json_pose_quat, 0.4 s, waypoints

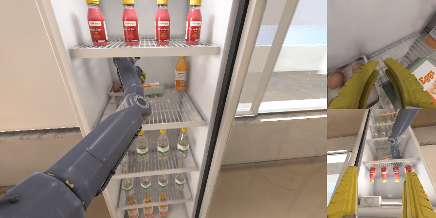R 348 118 523, 59 25 -77, -30 95 7, 110. L 904 535 70, 74 7 -67, 10 -100 0, 15. Camera 103 35 394, 80 34 -50, 39 -92 0
{"right": {"position": [0.348, 0.118, 0.523], "rotation": [0.328, -0.133, 0.931, 0.086], "gripper": 0.110}, "left": {"position": [0.904, 0.535, 0.070], "rotation": [0.018, -0.912, -0.045, -0.407], "gripper": 0.015}}

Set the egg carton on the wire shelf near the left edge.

{"left": {"position": [0.871, 0.516, 0.068], "rotation": [0.018, -0.913, -0.045, -0.405], "gripper": 0.014}}
